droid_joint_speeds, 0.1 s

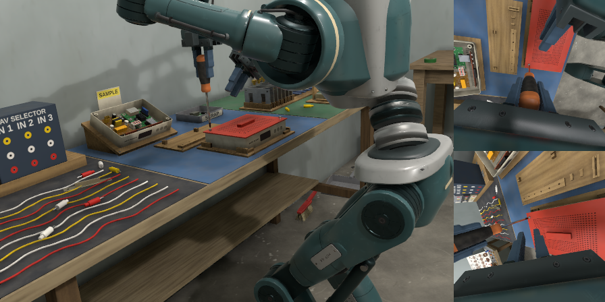R joints 91 46 -90 126 -94 48 -94, 388 -11 146, 17 65 -74, -1 -75 -66, 19. L joints 112 28 -95 102 -69 92 -21, 412 73 209, -1 0 -100, -100 9 1, 29. Torso joints 290. Base. Camera -387 975 376, 60 -73 -31, -79 -61 -8

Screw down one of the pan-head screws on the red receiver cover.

[-0.02, 0.00, -0.02, 0.01, -0.04, -0.02, 0.01, 0.83, 0.19, -0.02, -0.28, -0.01, 0.13, -0.21, 2.16, 1.00, 0.012, 0.000, 0.000, 0.00]
